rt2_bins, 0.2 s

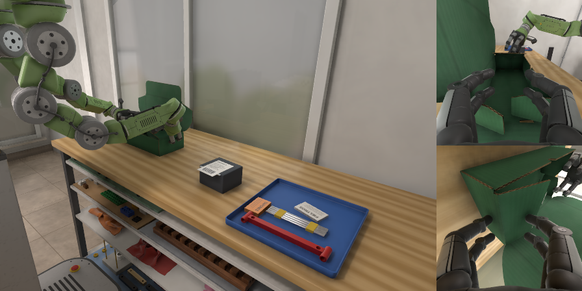R 562 -130 94, 47 62 -63, 0 71 71, 56, tips 19 -36 147, 18 36 147, -18 36 147, -18 -35 146. L 566 139 98, 0 -100 -9, -100 0 -1, 51, tips 19 34 147, 18 -33 147, -18 -34 147, -18 35 147. Base. Camera -262 -1056 508, 74 57 -36, 62 -78 3

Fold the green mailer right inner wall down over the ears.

0 127 129 122 113 123 123 144 127 128 128 128 128 128 128 128 128 128 128 128 128 128 128 128 128 128 150 128 128 128 128 128 128 128 128 128 128 128 128 128 128 128
